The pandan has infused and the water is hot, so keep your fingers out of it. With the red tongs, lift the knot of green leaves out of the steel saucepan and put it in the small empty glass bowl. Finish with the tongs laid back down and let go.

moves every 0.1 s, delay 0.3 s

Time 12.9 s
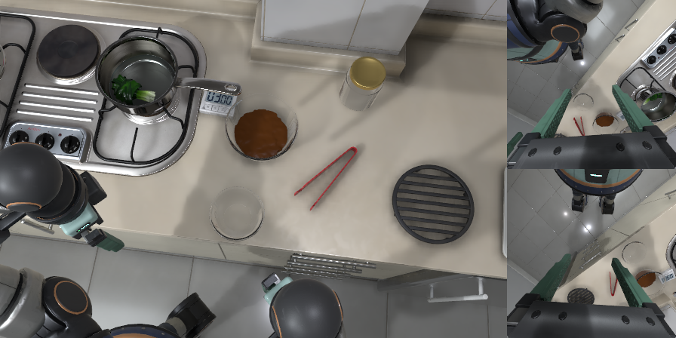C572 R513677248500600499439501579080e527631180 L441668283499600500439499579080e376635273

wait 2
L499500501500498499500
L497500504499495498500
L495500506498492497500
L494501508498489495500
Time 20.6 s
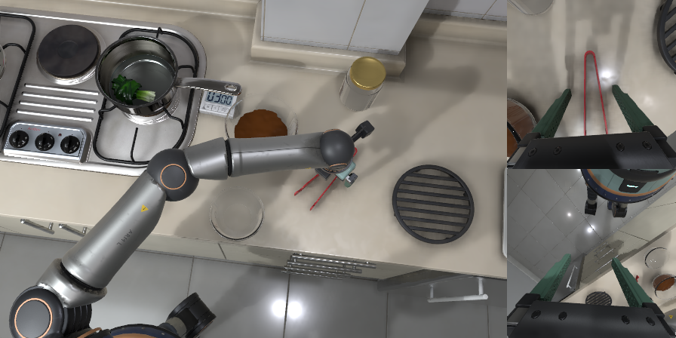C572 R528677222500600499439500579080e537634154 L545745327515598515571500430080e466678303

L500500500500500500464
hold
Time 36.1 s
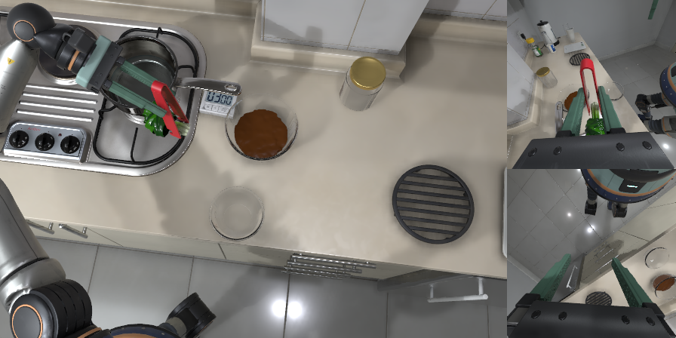C572 R528677222500600499439500579080e537634154 L465677333580548466459503409025e376687309

L533510458495508495500
L532512460495507495500
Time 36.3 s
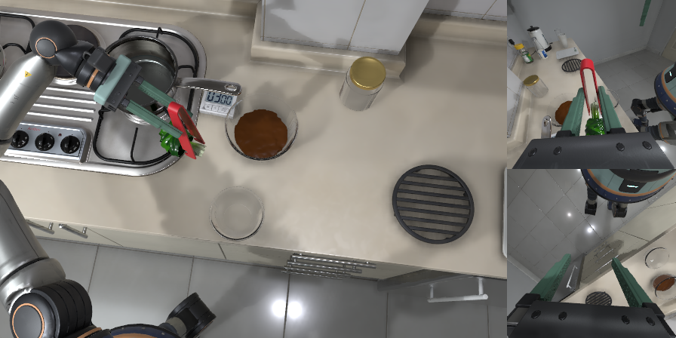C572 R528677222500600499439500579080e537634154 L472679323579545459454502411025e376688309

L529519463496506495500
L524525469496505496500
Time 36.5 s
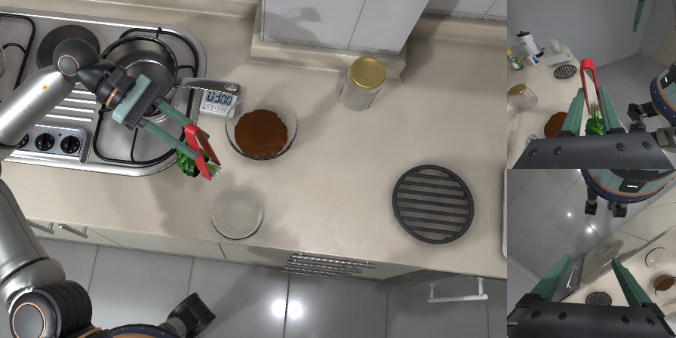C572 R528677222500600499439500579080e537634154 L479681314578541453448500414025e377687309

L516527480497504497500
L508523490498503498500
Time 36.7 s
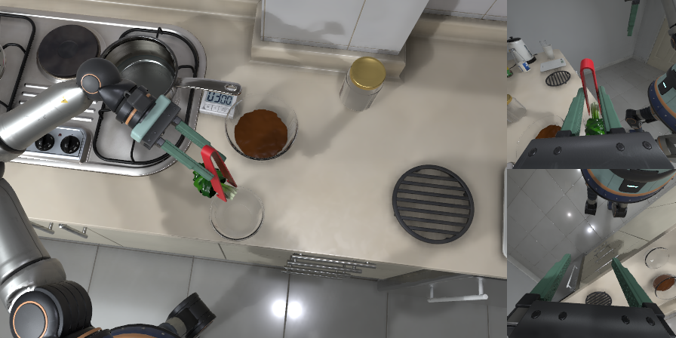C572 R528677222500600499439500579080e537634154 L486683305577537447444499417025e378687310

L503513496
L501505499
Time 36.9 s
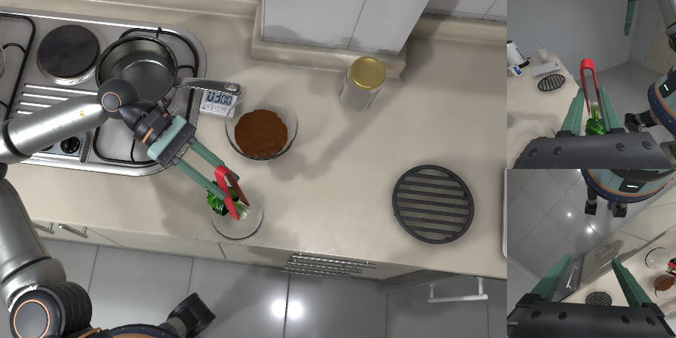C572 R528677222500600499439500579080e537634154 L491689299576533443440498420025e379688311

hold
hold
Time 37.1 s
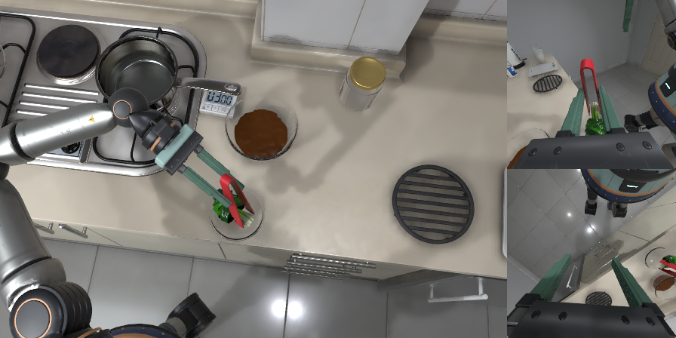C572 R528677222500600499439500579080e537634154 L492694297575531441439498421025e380688311

L500512500
L500523500
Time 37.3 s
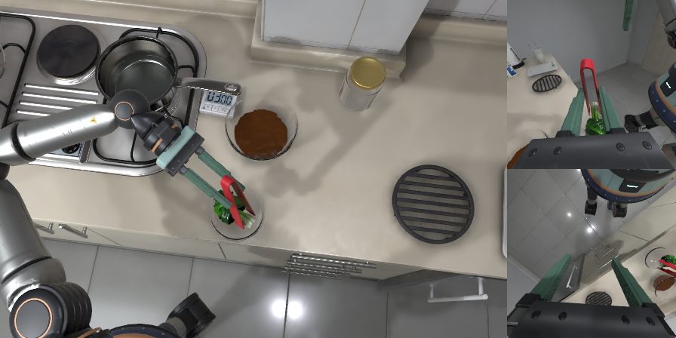C572 R528677222500600499439500579080e537634154 L492694297575531441439498421025e380688311

L500526501
L500524501
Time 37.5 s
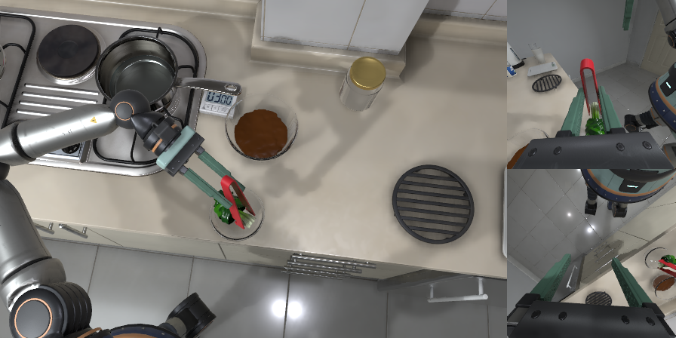C572 R528677222500600499439500579080e538634154 L492695297575531442439498421025e380688311

L500523500
L500520500
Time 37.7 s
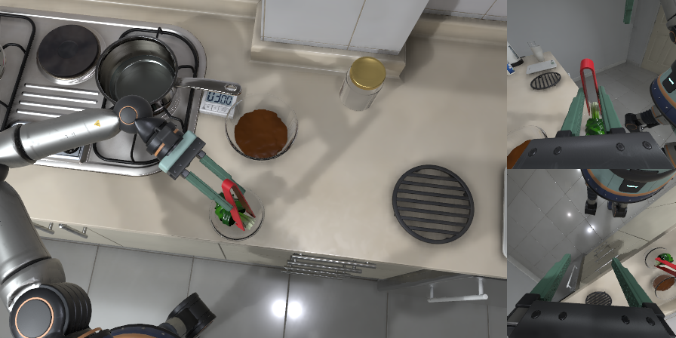C572 R528677222500600499439500579080e538634154 L492700297575531441439498421025e379689311

L500513500
L500505501500499500510
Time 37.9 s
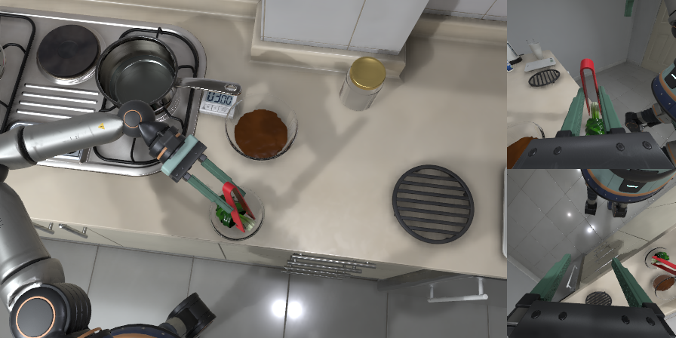C572 R528677222500600499439500579080e538634154 L492707297575531441439498421025e379689311

L500502501501499500503
L500500500
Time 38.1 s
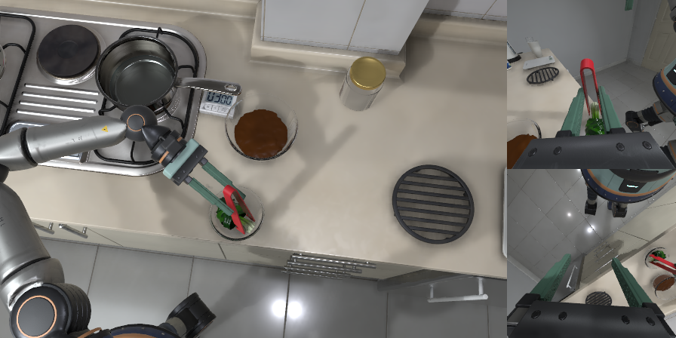C572 R528677222500600499439500579080e538634154 L492710297575531441439498421025e379690311

L500492500
L499485500
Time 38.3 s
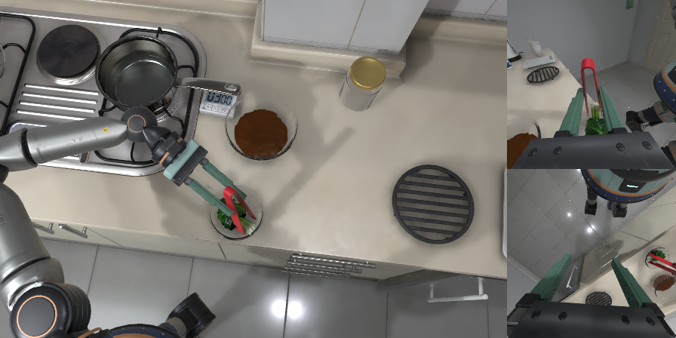C572 R528677222500600499439500579080e538634154 L492710297575531442439498421029e378690311

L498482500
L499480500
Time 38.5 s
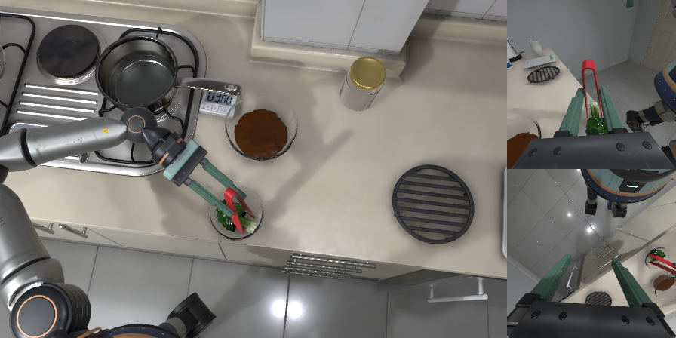C572 R528677222500600499439500579080e538634154 L492710297575531442439499420029e378690311

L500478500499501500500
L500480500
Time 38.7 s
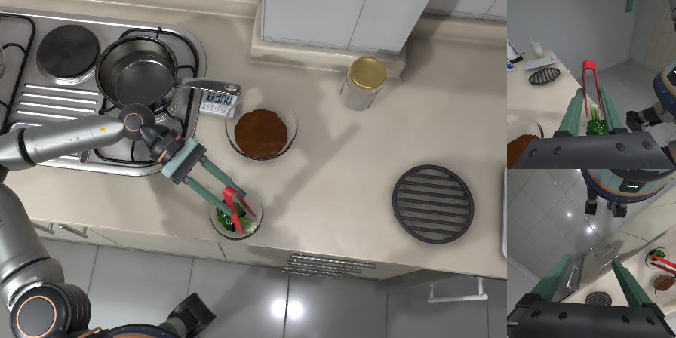C572 R528677222500600499439500579080e538634154 L492706297575531442439499420031e378689311

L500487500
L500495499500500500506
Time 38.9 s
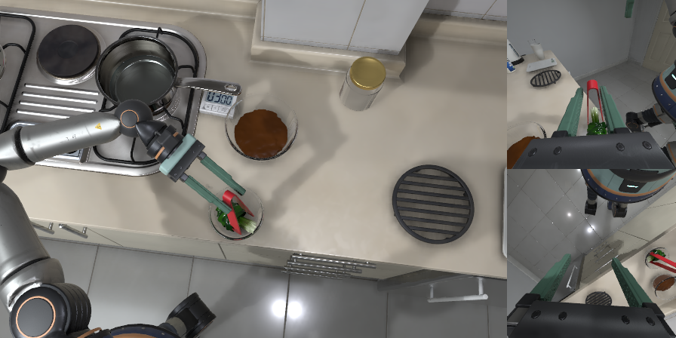C572 R528677222500600499439500579080e538634154 L492702298575531442439499420032e378689311

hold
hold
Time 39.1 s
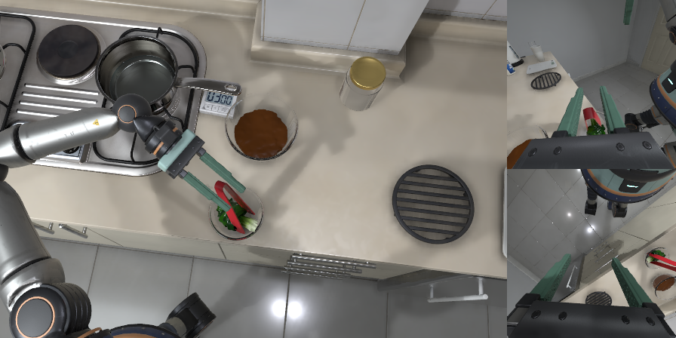C572 R528677222500600499439500579080e538634154 L492698298575531441439498421032e379689311

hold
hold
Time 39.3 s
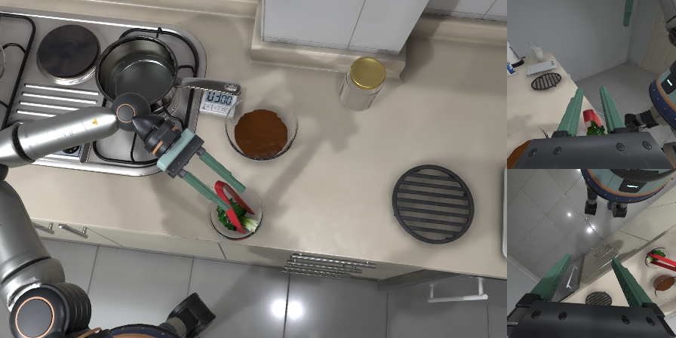C572 R528677222500600499439500579080e538634154 L492697297575531442439498421032e379689311

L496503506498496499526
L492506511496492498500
